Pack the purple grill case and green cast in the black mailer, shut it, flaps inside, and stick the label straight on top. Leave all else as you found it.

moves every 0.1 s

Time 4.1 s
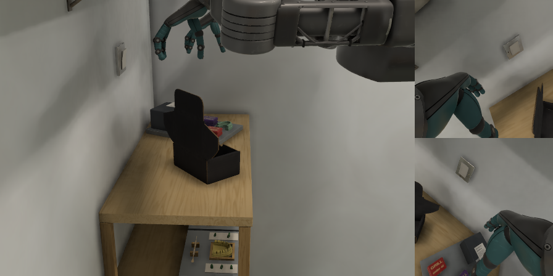C520 R498572664501600500400501494096t515488623i521606624m504606625r487607622e604560676 L482555553499600499600501497079t515500624i521407625m504406625r488405622e519524462

L543511531500517500500t500488500i500512500m500512500r500512500
L545511531500518500500t500488500i500512500m500512500r500512500e497503514
L545513531500518499500t500489500i500512500m500512500r500512500
L543518530500518499500t500490500i500505500m500507500r500505500
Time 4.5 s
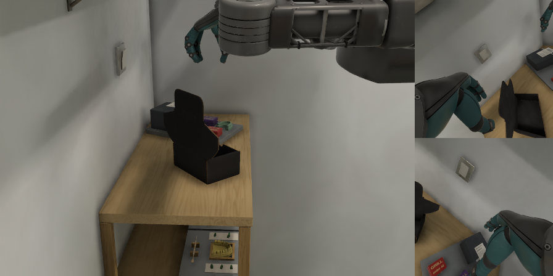C520 R498572664501600500400501494096t515488623i521606624m504606625r487607622e603560676 L501560566499600499596501471049t515486625i521422625m504421625r488421622e518526469

L535530525501518499500t500498500i500505500m500505500r500505500
L525542517501518500500t500498500m500503500r500503500
L513551508501516499500t500498500m500501500e503523492
L505555503500514499500t500489498i500506499m500503499
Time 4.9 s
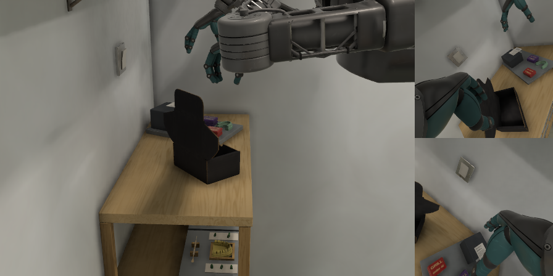C520 R498572664501600500400501494096t515488623i521606624m504606625r487607622e603560676 L512579574500600500584500446038t515480625i521427625m504426625r488426622e518534471

L501557500500513500500t500497500i500502500m500501500r500501500
L501558500501513500500t500501500i500499500
L500557499501512500500e507524490
L500556499501512500500e507521493
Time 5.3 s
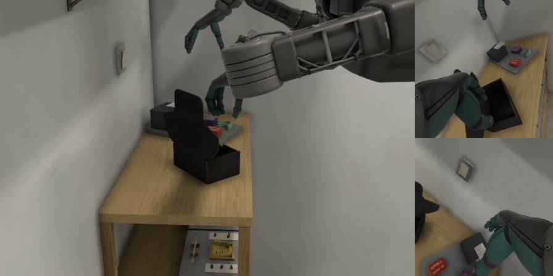C520 R498572664501600500400501494096t515488623i521606624m504606625r487607622e604560676 L512603574500600500573500431036t515479624i521428625m504427625r488427622e521545466

L500555500501512500500e507520495
L501552500500512499500
L500542500500509500500
L500530500501507500500
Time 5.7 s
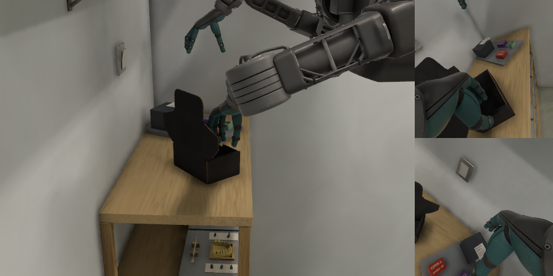C520 R498572664501600500400501494096t515488623i521606624m504606625r487607622e604560676 L512623574500600500561500421037t515479624i521427625m504427625r488427622e523553466

L500516500
L500505499500501500500
hold
hold
L499510500
